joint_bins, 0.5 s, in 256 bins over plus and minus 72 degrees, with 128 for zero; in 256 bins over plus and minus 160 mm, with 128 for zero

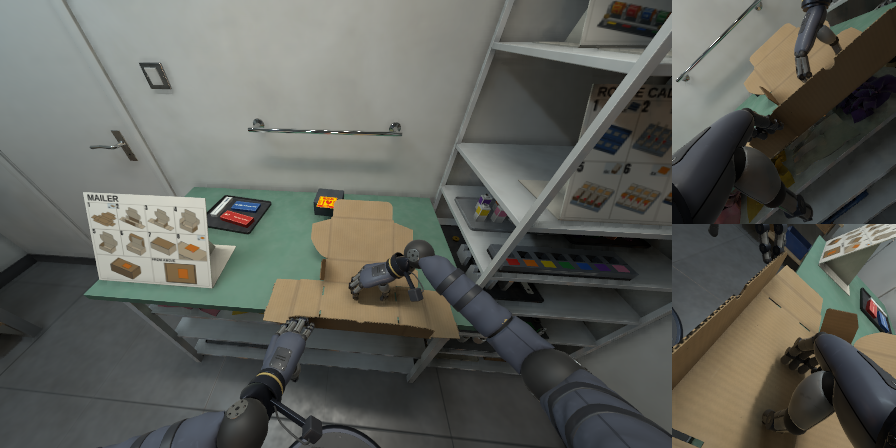R joints 39 26 -48 85 73 -72 -54, 503 -64 817, 1 0 -100, 0 100 0, 63, tips 15 7 124, 20 86 125, 4 85 125, -13 86 122, -28 88 109. L joints -5 44 -61 137 -38 -68 68, 329 107 839, 36 -6 -93, -92 16 -36, 96, tips 15 12 123, 21 -106 124, 4 -109 125, -12 -106 122, -28 -104 102. Torso joints 722. Base. Head 5 42. Camera 131 7 1441, 74 6 -67, 9 -100 0

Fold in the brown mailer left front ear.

128 128 128 128 128 128 128 162 128 128 128 128 128 128 128 128 128 128 128 128 128 128 128 123 139 130 130 127 134 136 255 128 128 128 128 128 128 129 130 128 128 128 128 128 128 128 128 128 128 128 128 128
